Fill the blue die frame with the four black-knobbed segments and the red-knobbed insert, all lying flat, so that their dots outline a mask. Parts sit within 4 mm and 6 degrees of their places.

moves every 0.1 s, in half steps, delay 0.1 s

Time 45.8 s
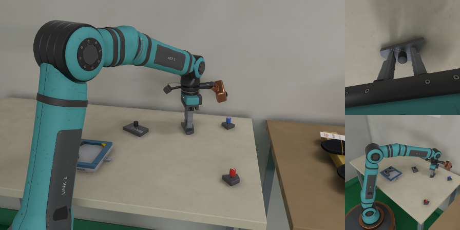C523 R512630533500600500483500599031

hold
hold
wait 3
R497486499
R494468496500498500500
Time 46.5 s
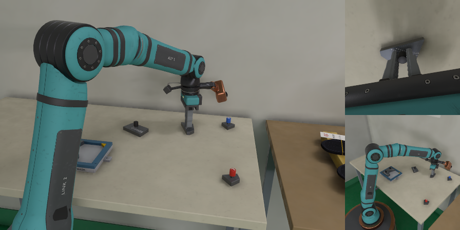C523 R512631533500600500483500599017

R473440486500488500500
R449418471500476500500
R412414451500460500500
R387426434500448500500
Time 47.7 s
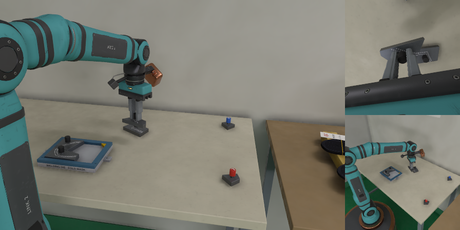C523 R459613502501600500412501548017

R362522419501436502500
R375538427501440502500
R402544442498454501500
R435538460498468501500
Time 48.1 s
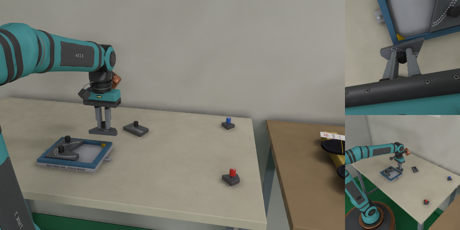C523 R435618489501600501401501511017

R466522481
R487508491501494502500
hold
hold
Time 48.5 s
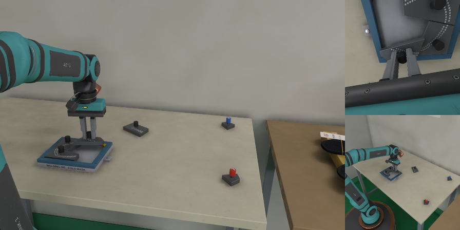C523 R429623485500600500400500501017

hold
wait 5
R502500499
R502504499
R499508498
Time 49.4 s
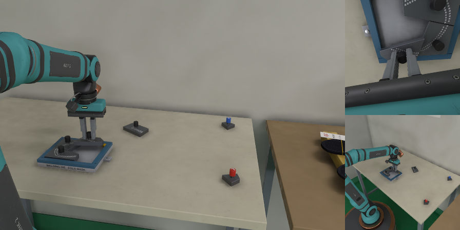C523 R429623485500600500400500501017

R496508497
R496508497
R499508498
R502508499
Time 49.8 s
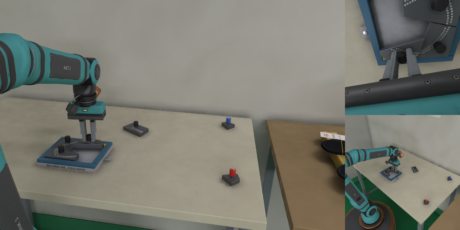C523 R429625485500600500400500501017

R502508499
R502506499
hold
hold
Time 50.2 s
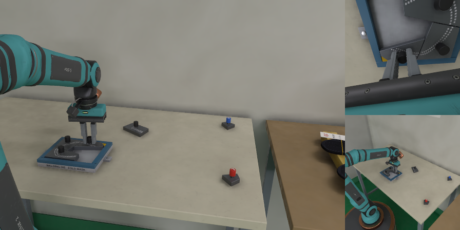C523 R429627485500600500400500501017

R500500500500500500515
hold
hold
hold
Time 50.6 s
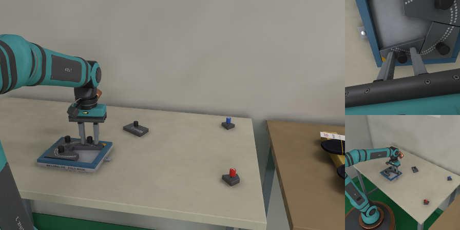C523 R429627485500600500400500501032

R499496498
R499486498
R501472497
R502458499500502500500
R508452507500506500514
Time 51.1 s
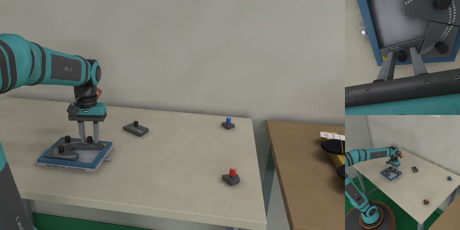C523 R429625485500600500400500501032

R524462531500522500500
R544478556500540500500
R567492586500560500500
R583498605500574500500
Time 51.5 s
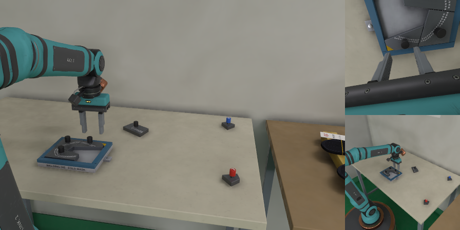C523 R434619492500600500401500517046

R594500615499582498500
R596502618499584498500
R593506613501582497500
R585512606502574499500
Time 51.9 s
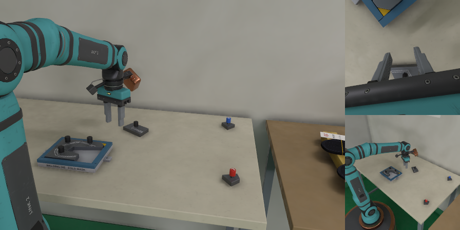C523 R451619512499600499421500562046

R567514581502558499500
R546512556501540497500
R522504527501520497500
hold
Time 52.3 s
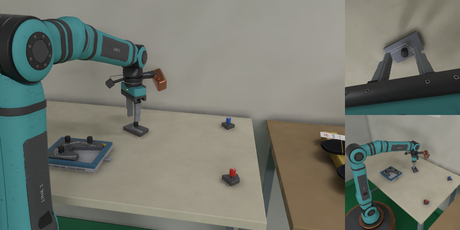C523 R462622526500600500447500585046

R500498500
R499500498500500500500
hold
R499500498
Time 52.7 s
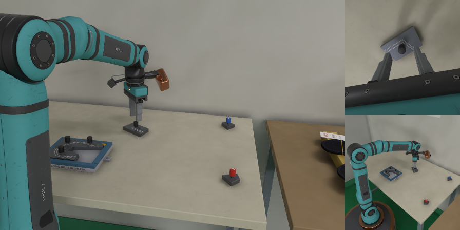C523 R462622527500600500448500586046

R499508498
R501518497
R501532497
R501540497500500500485
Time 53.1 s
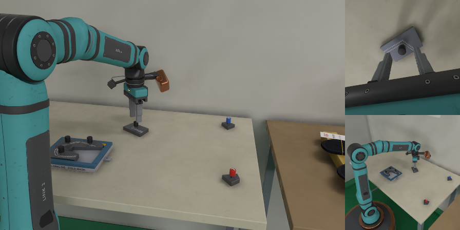C523 R462624527500600500448500586046

R499536498
R499526498
R499512498
hold
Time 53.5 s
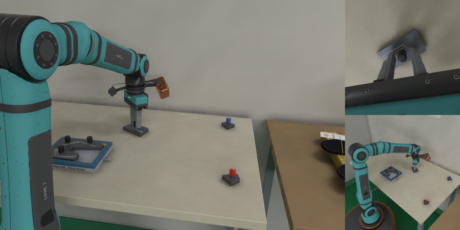C523 R462630527500600500448500586031

hold
R499498498500500500469
hold
hold
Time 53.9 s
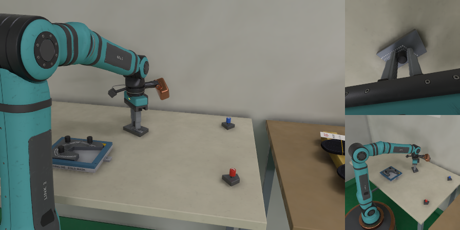C523 R462631527500600500448500586018

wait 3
R499484498
R498468496500496500500
R492440484500484500500
R485418467502468499500
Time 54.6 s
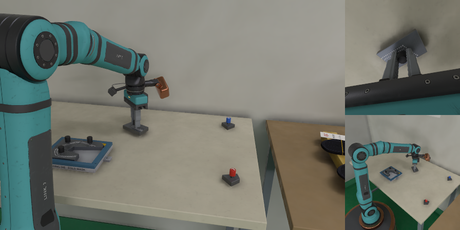C523 R462627526500600500446500584018

R472412447502448499500
R463426431500430500500
R456454421500418500500
R454478418500414500500
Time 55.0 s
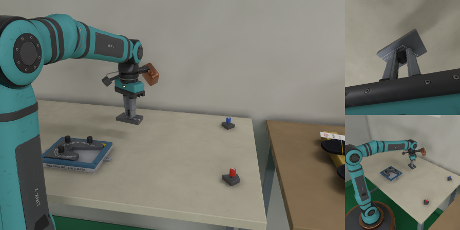C523 R456614516501600500418501557018

R455490415500412500500
R455494415498412501500
R455496415498412501500
R454496413499412503500
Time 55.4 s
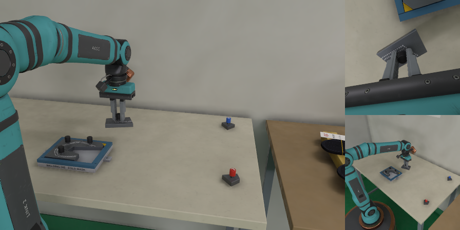C523 R448614501501600500400501505018

R454494413501412502500
R454494413500412500500
R455494415500412500500
R456496417498412501500
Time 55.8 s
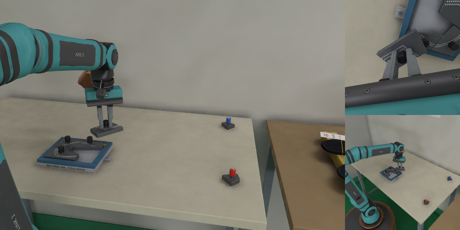C523 R440614485501600501412501452018

R457496419498414501500
R460496426498422501500
R468498442500440500500
R479502461500460500500
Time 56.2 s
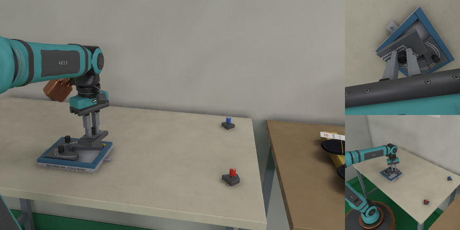C523 R433614472501600500445501416018

R488520479498480501500
R496536491498492501500
R499542498
R499534498
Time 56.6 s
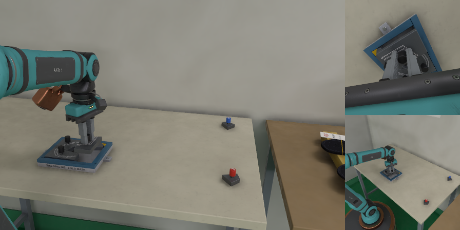C523 R432620470500600500453500412018

R499518498
hold
hold
hold
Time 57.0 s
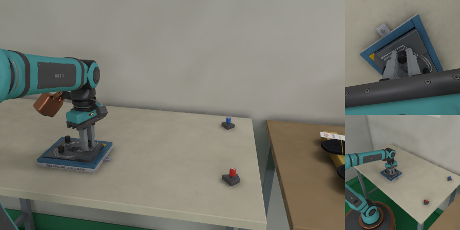C523 R432623470500600500453500412018

R499496498
R499500498
R499504498500498500500
R497506499
R498508501
R498508501
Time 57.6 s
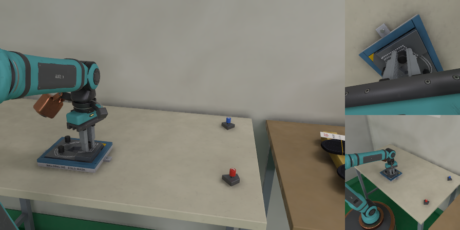C523 R432624470500600500454500411018

R499508498
R500508496
R502506495
R501502497
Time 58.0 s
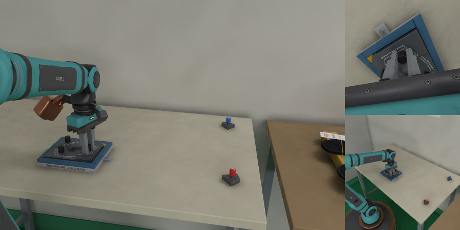C523 R432627470500600500454500411018

R501498497
R499498498
hold
hold
R499494498
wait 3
R499498498500500500515
hold
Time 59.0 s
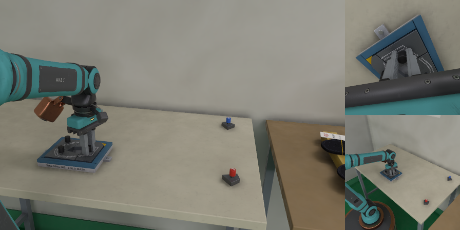C523 R432627470500600500454500411019

hold
hold
R499494498
R499484498
R505470497502504499500
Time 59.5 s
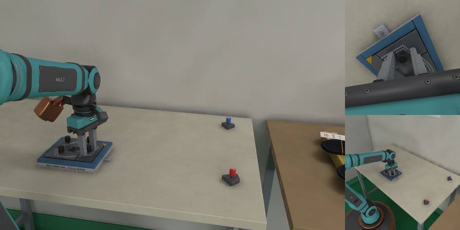C523 R432626470500600499454500411033

R522456494502512499500
R548454488500526500514
R584466480500546500500
R614482475500562500500
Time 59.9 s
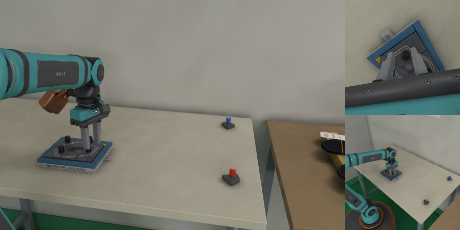C523 R439619468500600500442500419047

R632494471500572500500
R638498470500574500500
R642500468499578498500
R646500466498580496500
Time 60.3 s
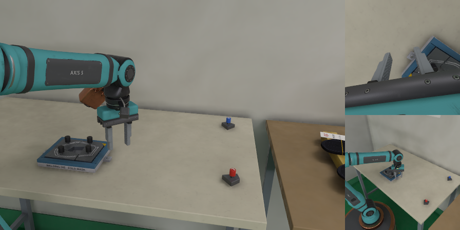C523 R463618463499600500412499452047

R650500466498582496500
R655498467499584498500
R658498465499586498500
R660498464498586496500
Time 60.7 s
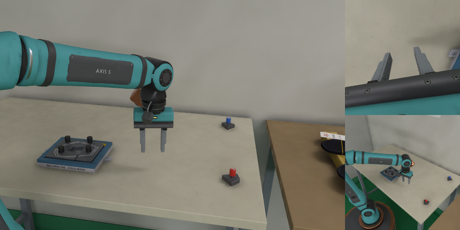C523 R490618458498600501400498502047

R657500463498586496500
R658500465498586496500
R656500466499586498500
R655502467499584498500
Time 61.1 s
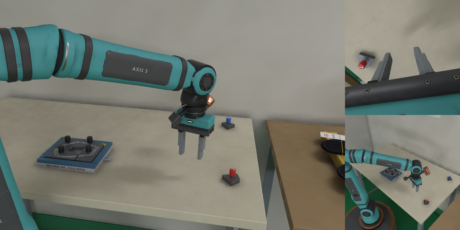C523 R518618452499600501415499553047

R638508468499574498500
R615514472498562496500
R576514482498540496500
R540512490498522496500
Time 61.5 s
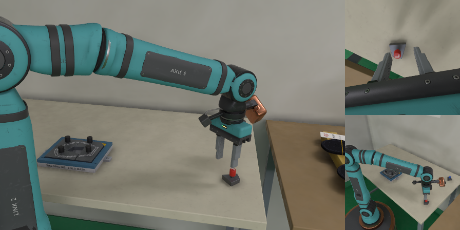C523 R540621447499600501443499582047

hold
R502502499499502498500
hold
hold
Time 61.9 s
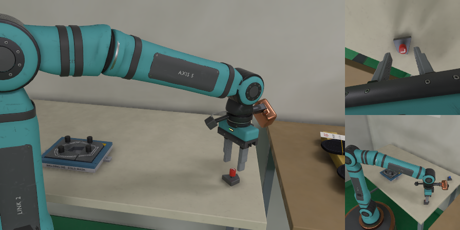C523 R542622447500600500446500584047

R497508499
R497518499
R497534499
R498540501500500500485
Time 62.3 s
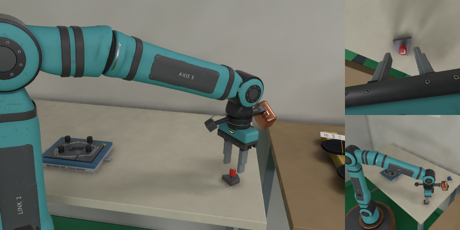C523 R542625447500600500446500584047

R498536501
R498526501
hold
R497504499
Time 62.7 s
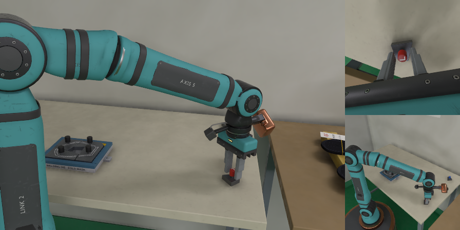C523 R542631447500600500446500584032

hold
R497498499500500500469
hold
hold
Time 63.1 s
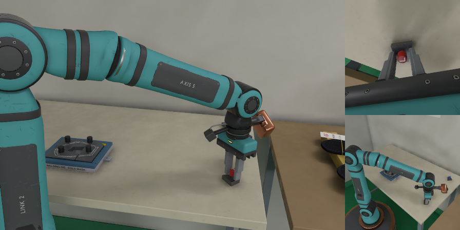C523 R542631447500600500446500584017

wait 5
R497496499
hold
hold
R496484497
R493468499500498500500
R473438504500486500500
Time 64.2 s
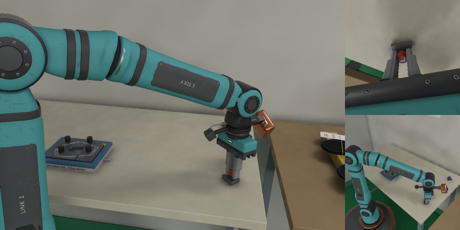C523 R541629447500600500445500584017

R446416512500468500500
R407404520502446499500
R380410526502430499500
R360438531500418500500
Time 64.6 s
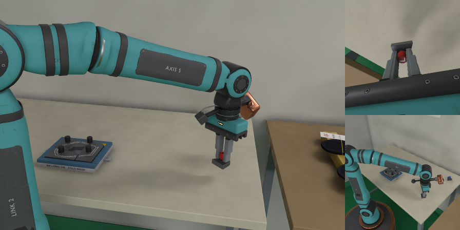C523 R528614450501600500424500565017

R353464534500412500500
R348486534501410502500
R348494534501412502500
R348498534499412503500
